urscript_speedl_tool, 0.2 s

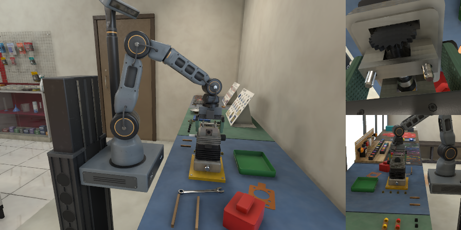R 164 266 800, 0 100 -1, 99 0 -16, 94. Base. Camera 456, 0 25 97, 100 -1 0

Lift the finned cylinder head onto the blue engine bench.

speedl(in_tool([0.001, 0.000, 0.030, 0.00, 0.00, 0.00]), a=5)
rq_move(0)
set_base([0.000, 0.000, 0.00])
